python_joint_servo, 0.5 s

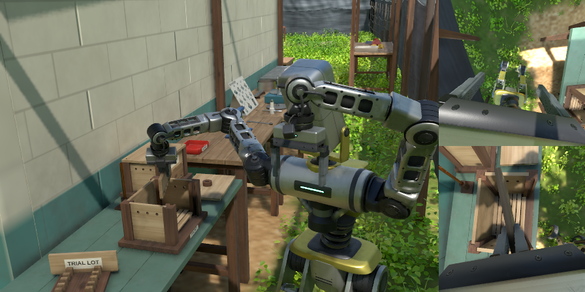R joints 60 132 -64 104 -93 100 118, 75 -645 287, -35 -26 -90, -58 81 0, 12. L joints 153 19 -110 82 147 -104 59, 334 72 510, 0 0 -100, 0 -100 0, 110. Torso joints 385. Base. Camera 1220 539 906, -75 -59 -30, -61 79 -5
right.servo_j([1.043, 2.306, -1.121, 1.808, -1.625, 1.749, 2.065])
right.gripper.move(0.012)
left.servo_j([2.677, 0.340, -1.913, 1.433, 2.574, -1.817, 1.037])
left.gripper.move(0.110)
torso.move(0.385)
base.move(0.000, 0.000, 0.000)

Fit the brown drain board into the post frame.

right.servo_j([1.110, 2.450, -1.285, 1.884, -1.589, 1.739, 2.256])
right.gripper.move(0.000)
left.servo_j([2.677, 0.343, -1.914, 1.439, 2.572, -1.813, 1.038])
torso.move(0.386)
